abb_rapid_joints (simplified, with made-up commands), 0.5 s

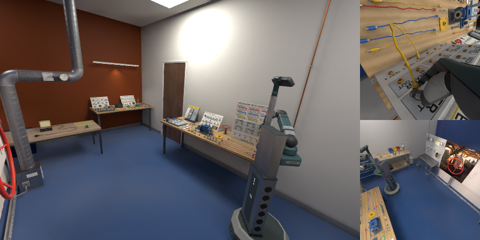R joints -79 53 61 36 -80, 230 715 1061, 64 19 -74, -69 57 -45, 2, tips 18 35 124, 16 60 126, 7 45 63. Torso joints 728. Base. Camera -861 -1255 1711, -3 96 -28, 100 5 5
MoveAbsJ [-79.0,53.4,60.5,35.6,-79.7], v10, fine, tool0;
g_MoveTo 2.2;
Set_thumb [17.9,35.0,124.0];
Set_index [15.5,59.7,125.7];
Set_middle [6.8,44.8,62.6];
Set_torso [727.7];
Set_base [0.0,0.0,0.0];

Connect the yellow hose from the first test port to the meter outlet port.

MoveAbsJ [-79.6,49.5,68.7,28.7,-75.8], v80, fine, tool0;
g_MoveTo 8.4;
Set_thumb [17.8,30.6,124.2];
Set_index [15.5,64.0,125.9];
Set_middle [6.8,44.9,63.6];
Set_base [0.1,0.0,0.0];
